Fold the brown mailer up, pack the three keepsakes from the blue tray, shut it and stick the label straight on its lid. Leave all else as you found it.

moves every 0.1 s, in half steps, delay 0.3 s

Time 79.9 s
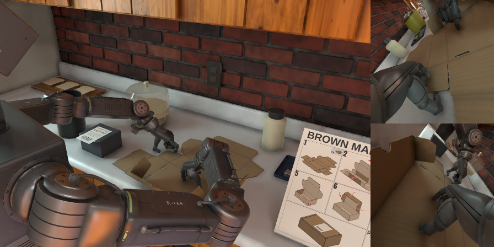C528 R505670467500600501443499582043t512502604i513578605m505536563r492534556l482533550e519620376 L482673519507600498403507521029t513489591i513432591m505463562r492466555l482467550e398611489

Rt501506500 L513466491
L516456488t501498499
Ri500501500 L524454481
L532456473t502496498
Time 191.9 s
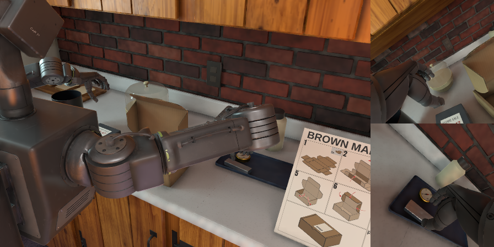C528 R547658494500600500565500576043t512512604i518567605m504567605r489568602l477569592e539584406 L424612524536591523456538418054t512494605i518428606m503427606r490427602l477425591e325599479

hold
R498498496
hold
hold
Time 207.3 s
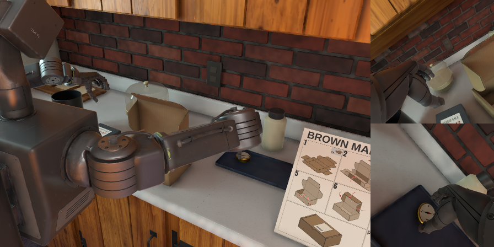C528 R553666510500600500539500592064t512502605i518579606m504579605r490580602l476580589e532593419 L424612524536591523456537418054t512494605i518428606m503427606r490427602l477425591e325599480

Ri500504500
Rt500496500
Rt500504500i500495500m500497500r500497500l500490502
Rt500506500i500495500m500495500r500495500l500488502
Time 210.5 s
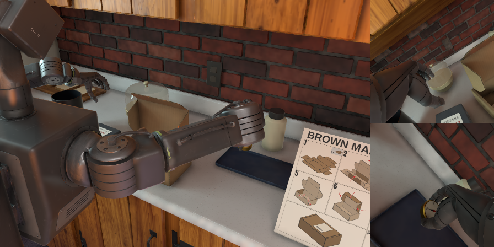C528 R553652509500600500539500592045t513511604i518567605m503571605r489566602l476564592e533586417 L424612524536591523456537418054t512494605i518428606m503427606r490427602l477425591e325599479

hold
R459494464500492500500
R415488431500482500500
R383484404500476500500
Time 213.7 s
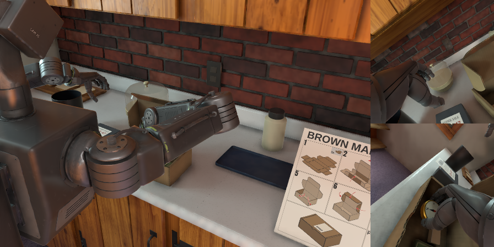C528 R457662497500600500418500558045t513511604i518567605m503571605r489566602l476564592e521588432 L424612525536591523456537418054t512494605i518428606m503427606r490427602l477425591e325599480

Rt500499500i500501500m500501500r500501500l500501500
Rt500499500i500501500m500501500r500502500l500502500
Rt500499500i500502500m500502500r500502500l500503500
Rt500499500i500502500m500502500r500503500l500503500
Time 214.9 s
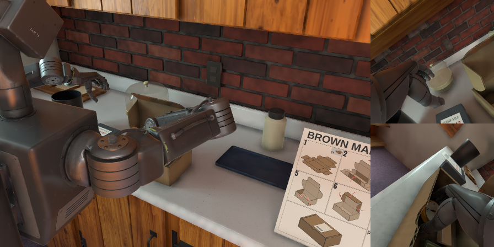C528 R457669497500600500418500558066t512500604i518578605m503580605r489578602l477581589e519592433 L424612525536591522456537418054t512494605i518428606m503427606r490427602l477425591e325599480

Rl500499501
hold
hold
hold
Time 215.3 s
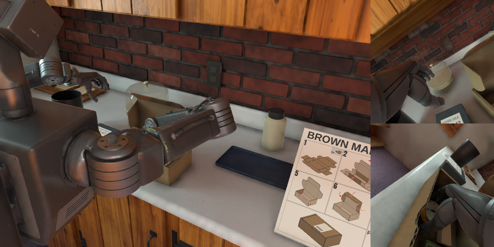C528 R457669497500600500418500558065t512501604i517578605m503578606r489579602l477578590e519592433 L424612525536591523456537418054t512494605i518428606m503427606r490427602l477425591e325599480

hold
R503498497
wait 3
R500476496 L533476472502506508500
R500450496 L567454445501510517500
R500420496 L591438425502514523500e601462566
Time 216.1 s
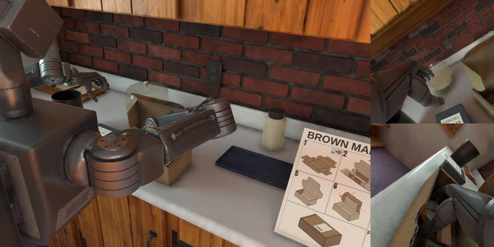C528 R457669497500600500418500558065t512501604i517578605m503578606r489579602l477578591e519592433 L424612525536591523456537418054t512494605i518428606m503427606r490427602l477425591e325599480

R505406491t500497500i500503500m500503500r500503500l500504498 L598436420503514525500e612430563
R517414479502502504500t500492500i500508500m500507500r500508500l500507497e511468491 L599440428501514526500e611402550
R535432466503502505500r500507500e542466452 L601448443498512525500e616392537
R562458452506504508500e560486429 L612464471491510524500e625390522
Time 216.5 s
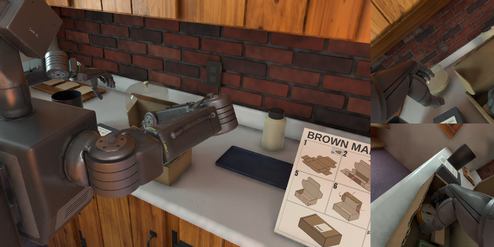C528 R457660497500600500418500558065t512500604i517578605m503578606r489579602l477578591e521586431 L435605516528594521448533421054t512494605i518428606m503427606r490427602l477425591e340593489

R581478441509506511500e570504408 L622480497484508523500e627396508
R592492436510506513500e572520394 L628492516479506521500e632408495
R595496434508506514500e565528387 L624500525478506519500e627422484
R593496433508506514500e556532382 L598514527482504513500e606450482
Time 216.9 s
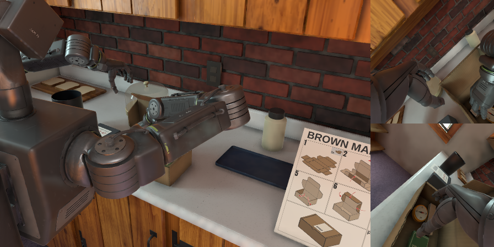C528 R464649491497600503420496559080t512493604i517586605m503585606r489586602l477585588e531582420 L453597507514598517438522425054t512494605i518428606m503427606r490427602l477425591e362574494

R591496434508506514500e546534380 L567526526488502508500e579476486
R589496435509508511500 L543538526491500504500e556500492
R585498437509506511500 L529542524495500503500
R574512446506506508500 L516532517496500502500
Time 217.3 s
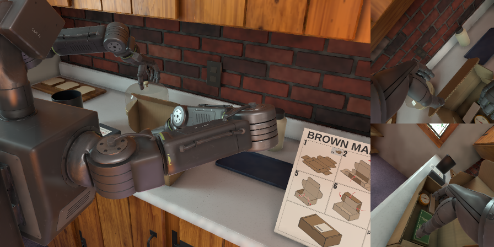C528 R481648480488599510423485562080t512493604i517586605m503585606r489586602l477585587e542587399 L473598511502600504434504425054t512494605i518428606m503427606r490427602l477425591e382563491

R557526461
R536534477501502502500
R517534488
R505530496500500500500
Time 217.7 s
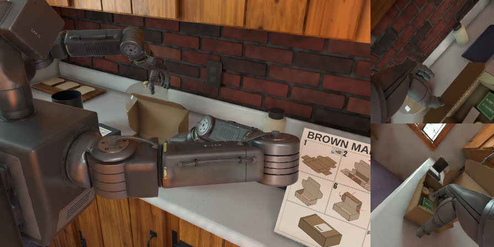C528 R496649469483597516427476564080t512493604i517586605m503585606r489586602l477585587e545592381 L479604515500600500434500425054t512494605i518428606m503427606r490427602l477425591e387565491

R499524498
R497516499 L497498499
R497514499
hold
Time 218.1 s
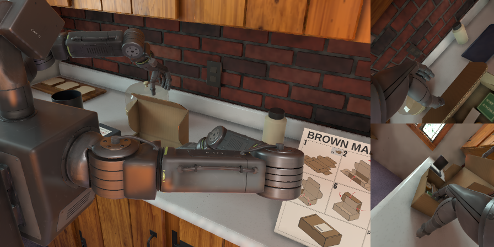C528 R499654467482597516427476564080t512493604i517586605m503586605r489586602l477585587e545594379 L479605515500600500434500425054t512494605i518428606m503427606r490427602l477425591e387565491

Ri500498500
Rm501496502
Ri501497500
Ri501497501m501496502
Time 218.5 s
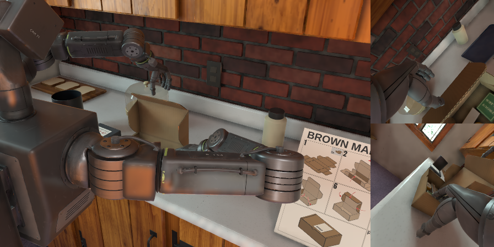C528 R500655467481596518427474564080t512493604i517587605m503588604r489586602l477585587e545595379 L479605515500600500434500425054t512494605i518428606m503427606r490427602l477425591e387565491

Rm500495502 L496500502
Ri500497501 L495500504
Ri500497501m500494503
hold
Ri500497501m500494503
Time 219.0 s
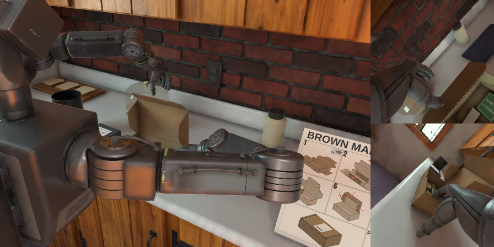C528 R500655467481596518428473564080t512493604i518586605m504588604r489586602l477585587e545595379 L479605515500600500434500425054t512494605i518428606m503427606r490427602l477425591e387565491

hold
Rm500494502
Rm500493502 L491506491
L480518472
L471528456
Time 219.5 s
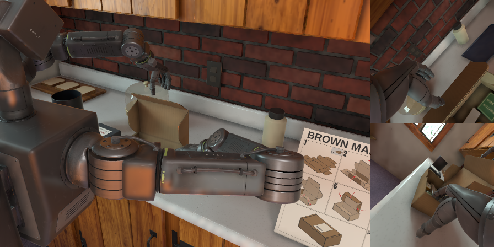C528 R500654467480596518428473564080t512493604i518585605m503587605r489586602l477585587e545595379 L479605515500600500434500425054t512494605i518428606m503427606r490427602l477425591e387565491

Ri499498501 L468534449
Rm500492502 L467538447
L468542449
Ri500499500 L469544451e480506505
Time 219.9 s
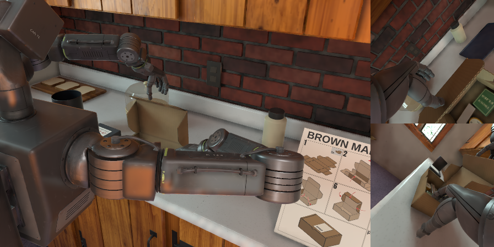C528 R500654467480596518428473563080t512493604i518585605m503587605r489586602l477585587e545595379 L475609509500600501434501425053t513493605i518428606m503427606r490427602l477425591e383566492

L469546452e482506504
L473550455500500500500t500502500
L475554459501500497500
Rm501491501 L478566466506500495500t500501499
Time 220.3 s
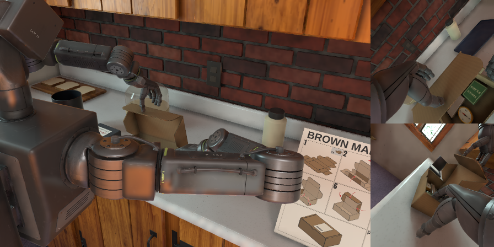C528 R500654467480596518428473563080t512493604i517585605m503587605r489586602l477585587e545595379 L470616500500600501434501425053t512493605i518428606m503427606r490427602l477425591e378567493

L484574479511500491500i499494500
Ri501500500 L489564490517500485500i499500500r500501500l500501500
Rm501491502 L495550498522500481500t500492501i500505500m501502500r500506500l500506500
L501538506522500481500t500491501e496530506
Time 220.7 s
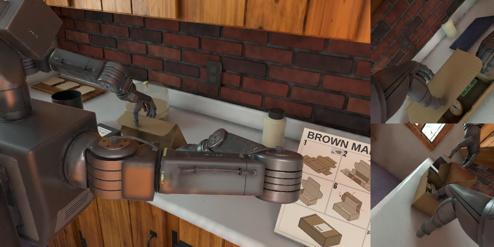C528 R500654467480596518428473564080t512493604i517585605m503587605r489586602l477585587e545595379 L466626493504600505434506425058t513497604i518426606m503427606r490427602l477425591e376572494

L503528512517500485500i500506500
Rm501490502 L504518514513500490500t500491500
hold
hold
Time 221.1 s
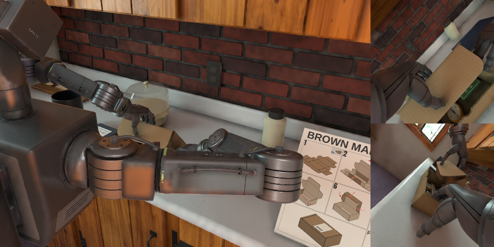C528 R499654467481596518428473564080t512493604i518585605m503587605r489586602l477585587e545595379 L466633494515597517436522426055t513496605i518428605m504429606r490433602l477431591e375577496

Lt500495500
Lt500497500i500502500
Ri499500500 Lt500498500i500501500
Rm501489502 Lt500499500
Lm500499500
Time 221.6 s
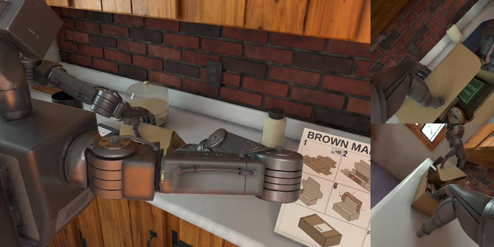C528 R499654467481596518428473564080t512493604i517585605m503587605r489586602l477585587e545595379 L467634495517597520437526427053t513495604i517429605m504429606r490433602l477431591e375578496

L497514499503500497500t500499500i500501500
L491534491509500491500
L489546485514500487500t500499500i501500500
L489548485514500487500
Rm501488502 L492542488509500491500
Ri501500500 L494538492i500501500e507526501
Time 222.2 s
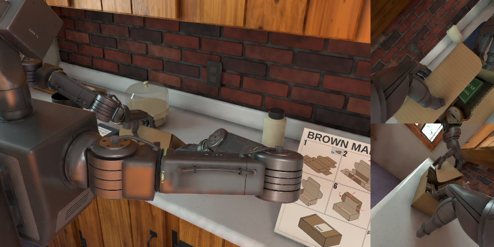C528 R499654467481596518428473564080t512493604i517586605m503587605r489586602l477585587e545595379 L466639493521595524438532429056t513497604i518428605m504428606r490433602l477431591e375583496

L496532495497500503500t500493501i499502501
L497524499493500508500t500488500i499504500m500502499
L500516500491500509500
Lr500501500
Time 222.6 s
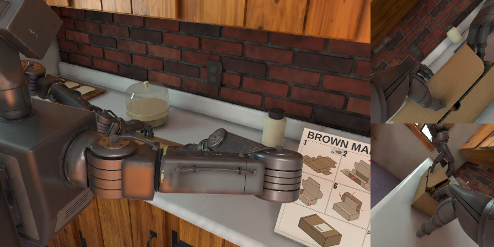C528 R499654467481596518428473564080t512493604i518585605m503586605r489586602l477585587e545595379 L464645491524593527439537430059t513499604i518427605m504428605r490433602l477431591e376588496

R497514499i500499500m501488502 Lm500502500
Lt499492500
Ri500499500 Li500504500
Ri500498501 Lt499495500i500503500
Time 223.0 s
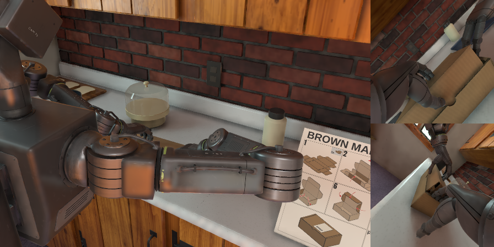C528 R499654467481596518428473564080t512493604i518585605m503586605r489586602l477585587e545595379 L464647490521595524438532429055t514495604i517428605m503428605r490433602l477431591e376588496

Ri500497501 Lt499496500i500502500m500501500
Lt499497500i500501500
L500504504499500503500t499497500
Ri499497501 L499506503490500511500t500499500i500501500
R499512498 L495508498479500521500t500501500i500499500m500499500r500499500
R510494493 L494512496470500527500m500498500r500498500l500498500
R522470486 L493514494469500528500t500501500i499500500m500499500r500499500l500499500
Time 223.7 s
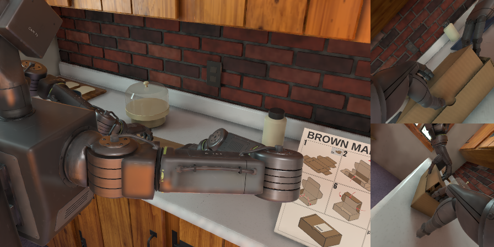C528 R499654467480596519428473564080t512493604i518584606m503586605r489586602l477585587e545595379 L464647490520596522437530428056t513496604i517428605m504428604r490434602l477431591e376588496

R535448480i500499500m501488501 L493518494474500521500t500501500i499500500r500499500l500499500e510484498
R538436478i501503499m500504499e502476466 L492520493484500514500t500503500i500498500m500498500r500497500l500497500
R537448494497510499500m499509499 L492518493493500508500t500505500i501493500m500494500r500490500l500494500
R534468522495524498500i500503499m499510498 L496508495t500503500i501492500m500494501r500489500l500492499
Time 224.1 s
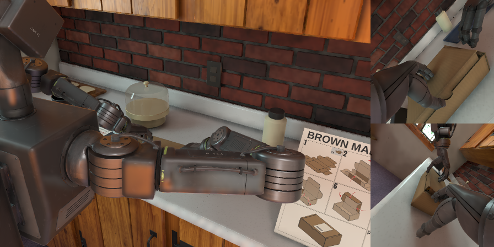C528 R503650466481597517427475564073t512493604i517581606m504575607r489586602l477585587e545593376 L463650489505600505434507425059t513497604i517427605m504426604r490432602l477430591e378584496

R534492550490538498500 L497492499t499501500m500495501
R533506573489548496500i500501500 L498474501i500499500m500496501l500496498
R531512582489554496500m500501500 L499460503i500502500m500499500
R529514583489556496500 L496454502t500497500i500503500m500501500r500502500l500501500
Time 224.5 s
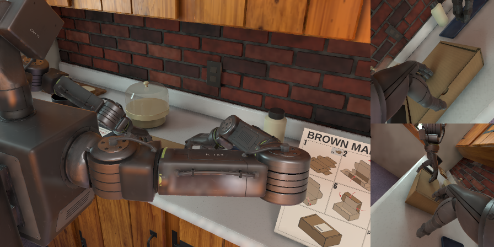C528 R509644466484597516433477570079t512493604i518585605m503584605r489586602l477585587e545590373 L462652488501600502434502425068t513501604i518420605m503421605r490423602l477423591e379584496

R529512583489556496500e489470582 L469460523505498496500t500494500i500507500m500508500r500505500l500506502
R529512583489556496500e484464589 L436466552509494491500t500494500i500507500m500510500r500505500
R528514586489556494500e478470591 L410474577514492487500t500494500i500507500m500505500r500505500
R527514587490556493500e473480594 L399476586516492486500t500494500i500506500m500505500r500506500l500504500
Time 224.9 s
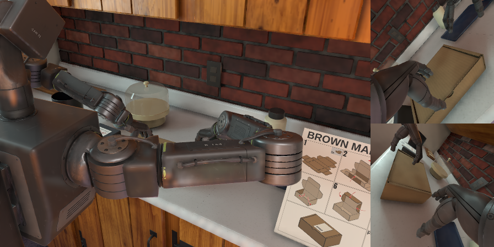C528 R517647483490599512463485592080t512493604i518586605m503586605r489586602l477585587e544587386 L461644489502600502434503425064t513498604i518422605m503421605r490423602l477423590e376580496

R528514586490556493500e467492596 L397478582517492488500t500495500i500506500m500505500r500510500l500505500
R530514585491556495500e461496597 L396480576517492488500t500495500i500506500r500505500l500505500
R531516582489556496500e453500599 L394486562517492488500t500495500i500505500m500505500r500505500l500505500
R530518581489554496500 L389492546517494488500i500504500m500505500
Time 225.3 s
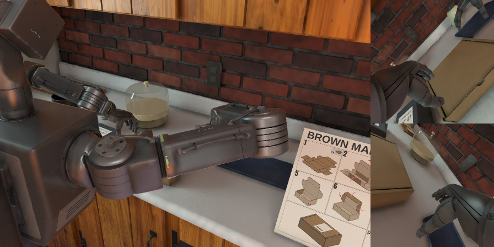C528 R522649498496600507495493600080t512493604i518586605m503586605r489586602l477585587e540582402 L445640504509599511439515422049t513491604i518431605m504429605r490431602l477430592e354579494

R520526563493540494500 L383498532516494491500t500499500i500500501m500502500
R510538542496524495500 L379502525516494491500t500491499i500505500m500502499
R501550522 L380504522514492492500t500499500i500501500m500501500r500501500e388526415
R498556510 L381504519514492492500t500495500i500504500m500502500
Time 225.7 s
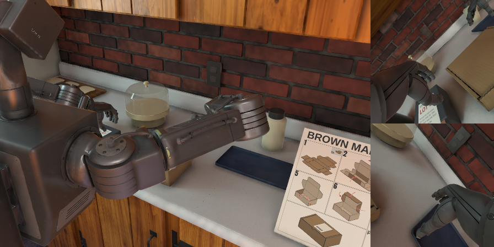C528 R528653512499600500526500596080t512493604i518586605m503586605r489586602l477585587e532583418 L426638514516596522443527422039t513487604i518436605m504435605r490436602l477434592e331583484

R500542504502502499500 L381504519514492492500t500502500i500499500
L382504521516492491500
R499506498 L380504522516494491500t500502500
L384502520516494491500
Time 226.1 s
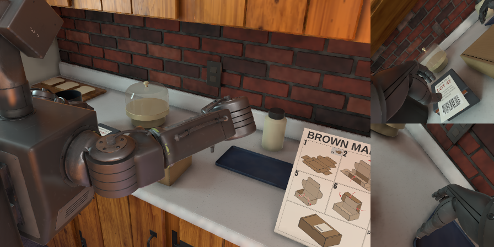C528 R528661515500600500531500595080t512493604i518586605m503586605r489586602l477585587e529588423 L404639519520593531449537422033t513482604i518439605m504436605r490436602l477434592e312589467

L414500515e465518424
L455500507505496497500
L487500501
hold
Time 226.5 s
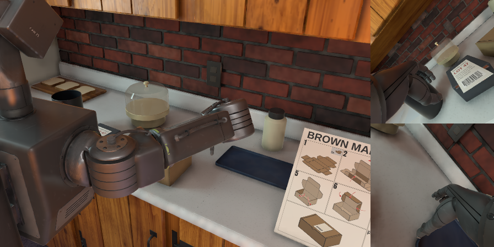C528 R528662515500600500531500595080t512493604i518586605m503586605r489586602l477585587e528589424 L384639523524589540454546424035t513484604i518437605m504437605r490436602l477434592e301592449

L503498497500500500500
hold
hold
hold
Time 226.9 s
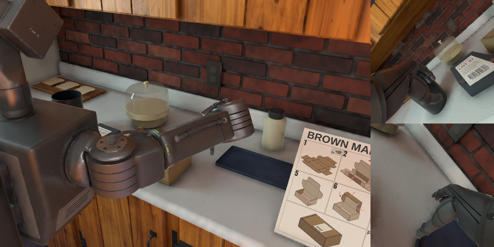C528 R528663516500600500531500595080t512493604i518586605m503586605r489586602l477585587e528589424 L383639524524588540455547424035t513484604i518437605m504437605r490436602l477434592e301593447

hold
hold
L505498496
L505498496
hold
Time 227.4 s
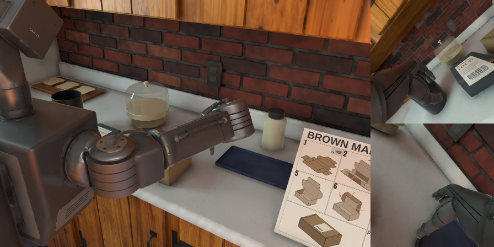C528 R528662515500600500531500595080t512493604i518586605m503586605r489586602l477585587e528589424 L383639524524588540455547424035t513484604i518437605m504437605r490436602l477434592e301593447

hold
hold
R501514497
R501528497
R502538499
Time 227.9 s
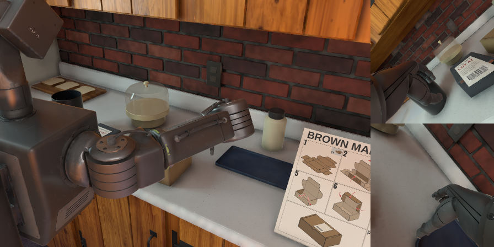C528 R528662515500600500531500595080t512493604i518586605m503586605r489586602l477585587e528589424 L383639523524588540455547424035t513484604i518437605m504437605r490436602l477434592e301593448

R504538498
R514526492
R530512484
R551502477
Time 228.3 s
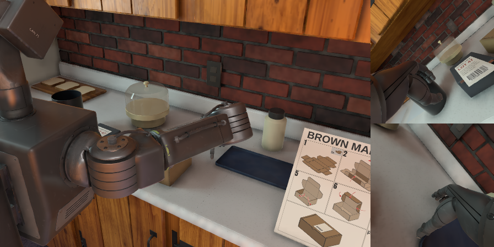C528 R529668516500600500531500595080t512493604i518586605m503586605r489586602l477585587e527593425 L383639523524588540455547424035t513484604i518437605m504437605r490436602l477434592e301593448

R565500470e518504476
R577500467e518502472
R579498466
R579498466t498501500
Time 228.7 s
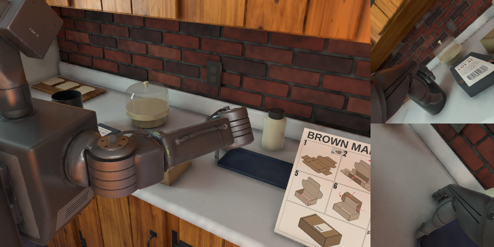C528 R536670513500600500531500595080t514493604i518586605m503586605r489586602l477585587e530594422 L383639523524588540455547424035t513484604i518437605m504437605r490436602l477434592e301593448

R579498466
R579498466
R579500466t498500500
R579500466
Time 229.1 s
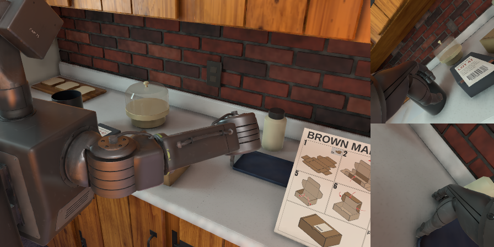C528 R550670507500600500531500595079t514494604i518586605m503586605r490586602l477585587e533596417 L383639523524588540455547424035t513484604i518437605m504437605r490436602l477434592e301593448

R575500468t497499500
R568498471
R559498475
R547500478
